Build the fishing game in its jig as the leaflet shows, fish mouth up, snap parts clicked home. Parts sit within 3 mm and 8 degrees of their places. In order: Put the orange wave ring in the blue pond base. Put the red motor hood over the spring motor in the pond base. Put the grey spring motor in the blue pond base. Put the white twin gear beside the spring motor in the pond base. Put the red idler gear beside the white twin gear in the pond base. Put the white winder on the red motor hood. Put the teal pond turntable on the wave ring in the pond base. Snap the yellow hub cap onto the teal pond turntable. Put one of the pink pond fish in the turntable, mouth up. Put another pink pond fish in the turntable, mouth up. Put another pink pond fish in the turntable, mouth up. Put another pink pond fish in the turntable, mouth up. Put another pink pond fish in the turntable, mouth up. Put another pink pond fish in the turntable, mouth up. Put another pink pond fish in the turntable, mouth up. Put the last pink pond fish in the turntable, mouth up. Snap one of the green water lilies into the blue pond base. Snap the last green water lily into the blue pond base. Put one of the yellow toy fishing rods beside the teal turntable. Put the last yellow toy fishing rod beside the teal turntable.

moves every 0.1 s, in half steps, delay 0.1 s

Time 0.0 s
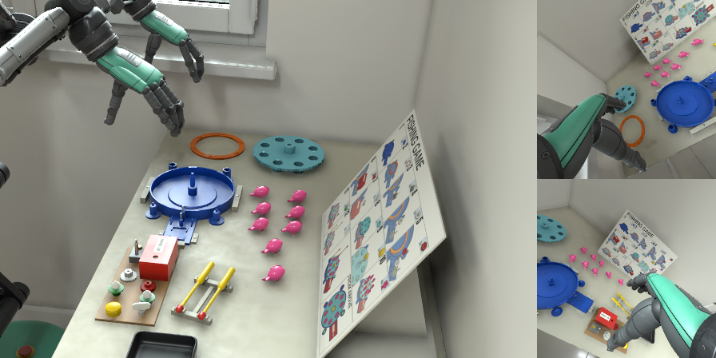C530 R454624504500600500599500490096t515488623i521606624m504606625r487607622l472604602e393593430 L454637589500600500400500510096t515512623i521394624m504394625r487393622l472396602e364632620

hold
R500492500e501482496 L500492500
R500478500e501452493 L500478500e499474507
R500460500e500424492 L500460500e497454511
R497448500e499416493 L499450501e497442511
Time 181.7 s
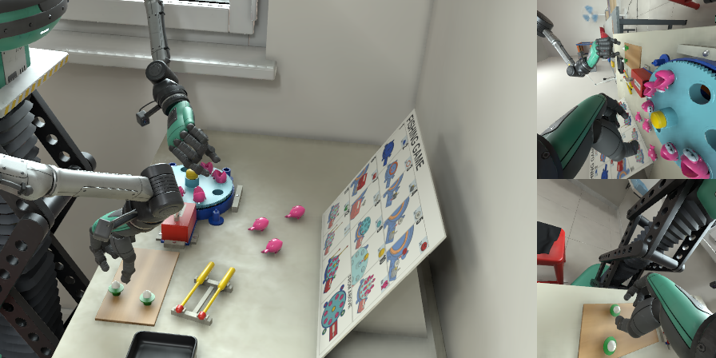C530 R445678469501600500419501559019t515523624i516571625m506543574r490540566l479539560e413590410 L478667543575561476528503596029t515484624i515423625m506457574r490460566l478461559e433581639

L573496485507474541500
L579500485506472545500e600434430
L588502482505466549500e612414400
L600504484502462552500
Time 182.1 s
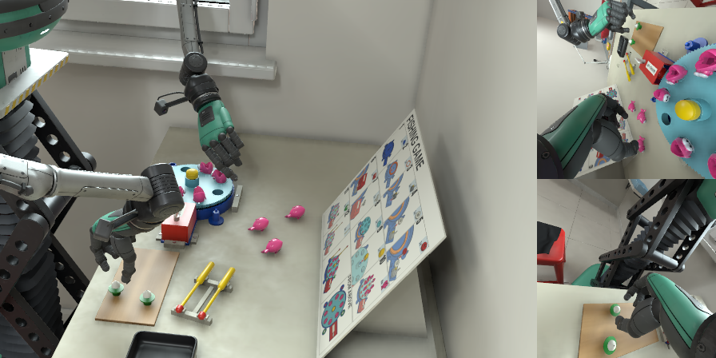C530 R445678469501600500419501559019t515523624i516571625m506543574r490540566l479539560e413590410 L493667540556582493508504600029t515484624i515423625m506457574r490460566l478461560e451571629

L614510486498460557500
L616522485493458561500
L600536486488460558500
L581548489486464551500
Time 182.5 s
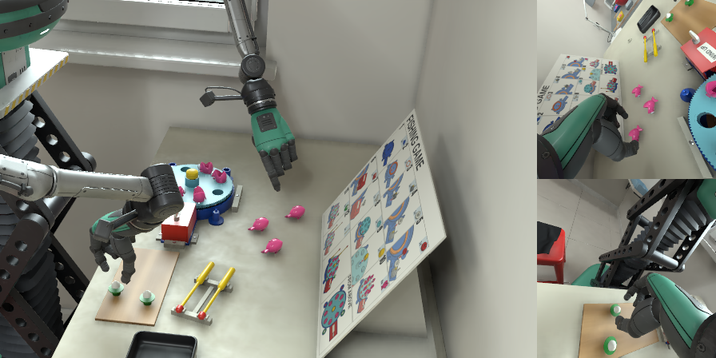C530 R445678469501600500419501559019t515523624i516571625m506543574r490540566l479539560e413590410 L511671538524597502483502599029t515484624i515423625m506457574r490460566l478461560e468561605

L549546498488472535500
L521534501490482521500e490566479
L506520503496490510500e490540496
L500512503
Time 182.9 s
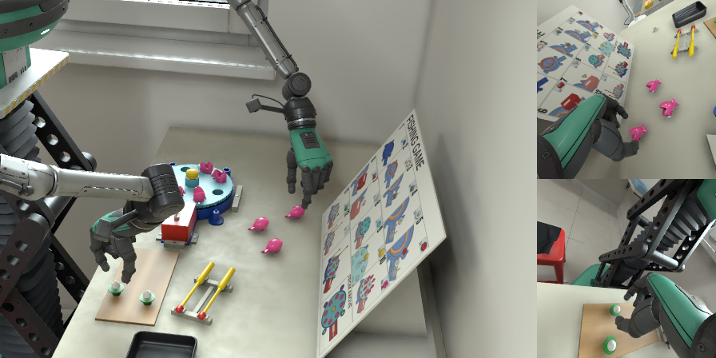C530 R445678469501600500419501559019t515523624i516571625m506543574r490540566l479539560e413590410 L524680535490599495460500592029t515484624i515423625m506457574r490460566l478461560e469576595

L500504503500498500500
hold
hold
hold
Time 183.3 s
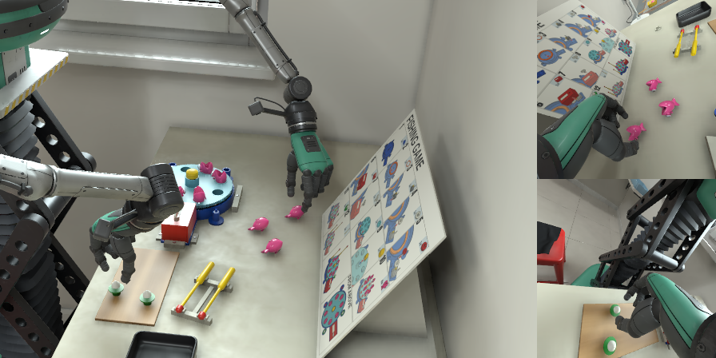C530 R445678469501600500419501559019t515523624i516571625m506543574r490540566l479539560e412590410 L524682536488599495458500591029t515484624i515423625m506457574r490460566l478461560e468579595

hold
L499498499e492514511
Le487524518
Le485528519
L499502501e483530514
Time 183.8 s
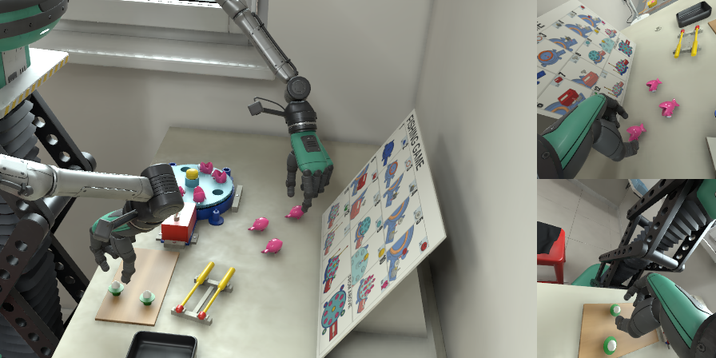C530 R445678469501600500419501559019t515523624i516571625m506543574r490540566l479539560e413590410 L524681535489599495458500591029t515484624i515423625m506457574r490460566l478461560e467581596

Le482530513
Le483530511
Le483532509
Le480532506
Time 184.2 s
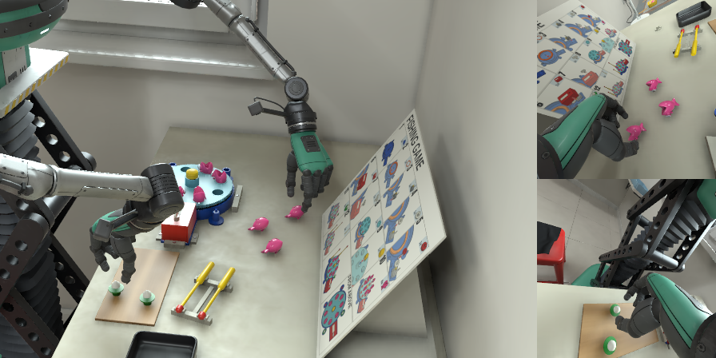C530 R445678469501600500419501559019t515523624i516571625m506543574r490540566l479539560e413590410 L524682535489599495458500591029t515484624i515423625m506457574r490460566l478461560e463587599

Le479534504
L497500500e479534502
Le477536500
L499500499e479536493
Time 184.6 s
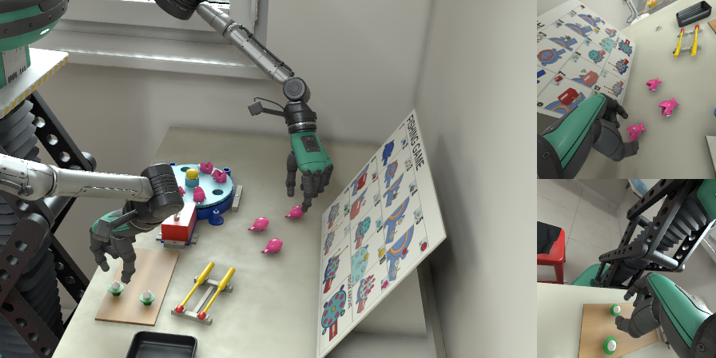C530 R445678469501600500419501559019t515523624i516571625m506543574r490540566l479539560e413590410 L524682536489599495457500590029t515484624i515423625m506457574r490460566l478461560e459594600

Le477536489
Le477536486
L499500499500502500500e477536483
Le477536478
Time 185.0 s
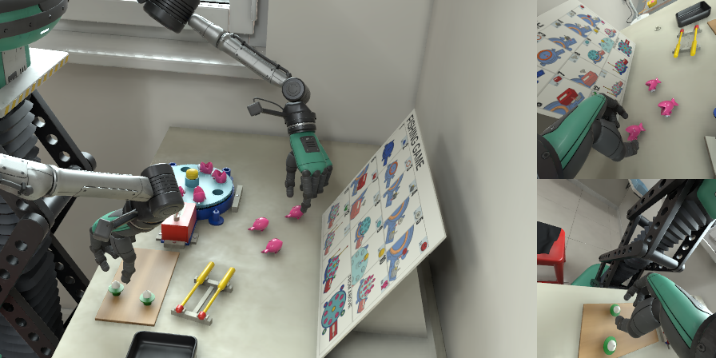C530 R445678469501600500419501559019t515523624i516571625m506543574r490540566l479539560e413590410 L524682535489599494457500590029t515484624i515423625m506457574r490460566l478461560e454602598

Le477534475
hold
Le493510490
hold
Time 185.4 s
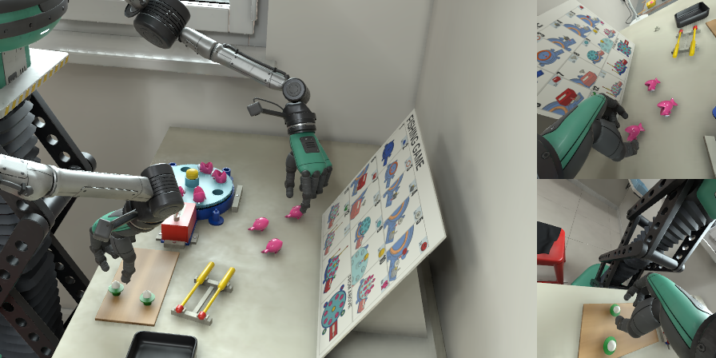C530 R445678469501600500419501559019t515523624i516571625m506543574r490540566l479539560e413590410 L524682535489599494458500591029t515484624i515423625m506457574r490460566l478461560e450608594

hold
hold
L504510501500490503500t500495500i500505500
L509522503499482504500
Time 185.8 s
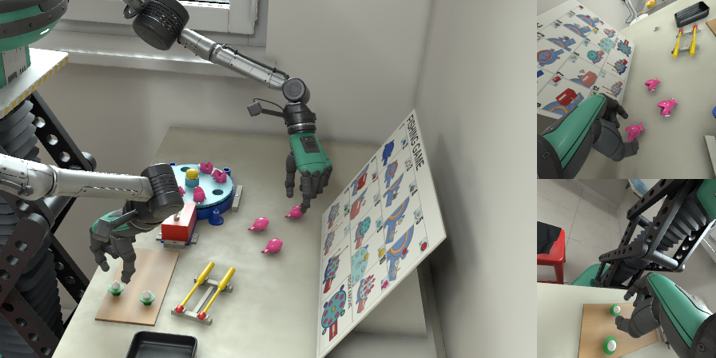C530 R445678469501600500419501559019t515523624i516571625m506543574r490540566l479539560e413590410 L524682536489599495458500591029t515484624i515423625m506457574r490460566l478461560e449609594

L507530501497486503500i500505500
L501530501500494500500t500497500i500505500
L500518500t500497500
Li500504500
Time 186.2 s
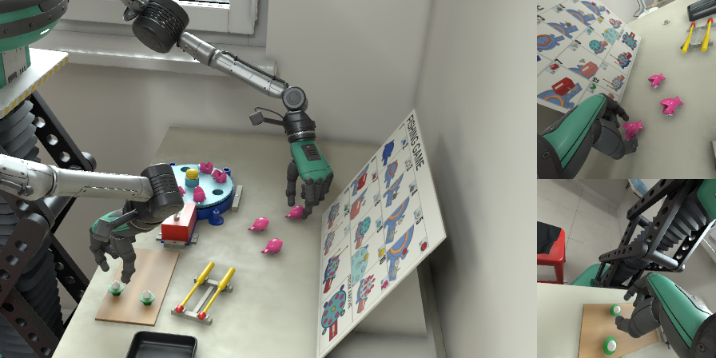C530 R445678469501600500419501559019t515523624i516571625m506543574r490540566l479539560e413590410 L525687536487599493450500587021t515479624i515428625m506457574r490460566l478461560e450609590

Lt500497500i500505500
Lt500497500
Lt500497500i500505500
Lt500499500i500503500
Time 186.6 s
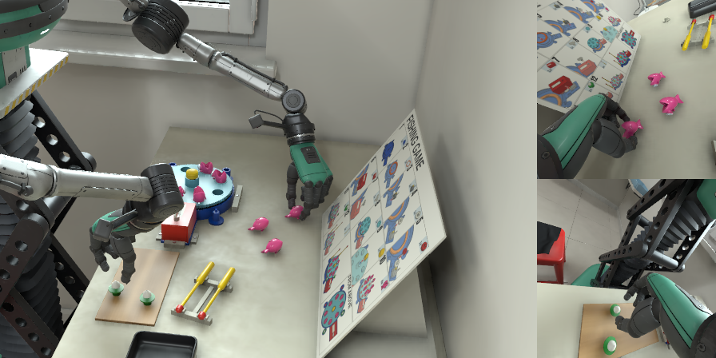C530 R445678469501600500419501559019t515523624i516571625m506543574r490540566l479539560e413590410 L525688536488599493450500587016t515475624i515433625m506457574r490460566l478461560e450609590

Lt500497500i500504499
Lt501493499i501508498m500500498r500500498l501500498
Lt501489498i501511497m500500497r500500497
Lt501489497i501510497m500500497l501500497
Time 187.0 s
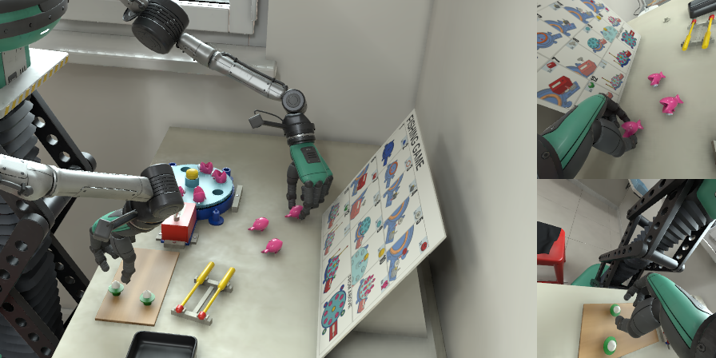C530 R445678469501600500419501559019t515523624i516571625m506543574r490540566l479539560e413590410 L525688536488599493450500587013t515475624i516436625m506457573r490460565l479461559e450609590

Lt500487497i501511497m500500497r500500497
L500500500m500500497r500500497l501500498
L500488500m500500497l501500498
L497470503m500500497r500500497l500500498
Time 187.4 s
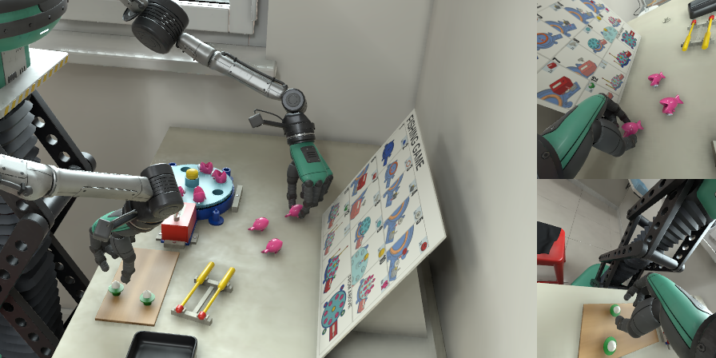C530 R445678469501600500419501559019t515523624i516571625m506543574r490540566l479539560e413590410 L525687536488599493450500587011t515473624i515437625m506457569r490460561l479461556e450609590

L482442510503500494500
L462424519507500487500m500500497r500499497l500500498
L434426533511500480500
L411440542513500476500t502489497m500499497r500499498l500499498
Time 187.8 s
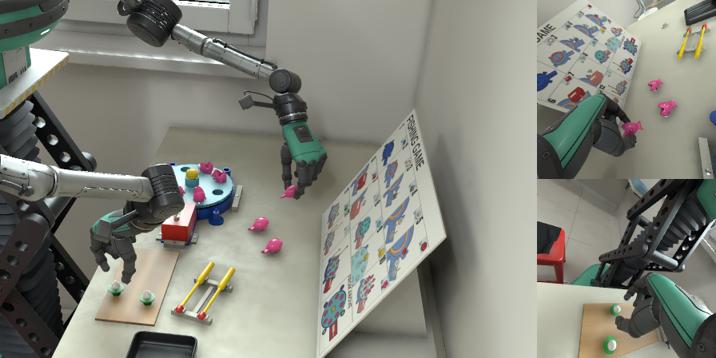C530 R445678469501600501419500559019t515523624i516571625m506543574r490540566l479539560e413590410 L522677538492600496450500586011t514473624i515437625m506456566r490460559l479460554e445610602

L394458548513500473500
L387474552513500473500
L384486555515500473500r500499499l500499499
L384494555515500473500
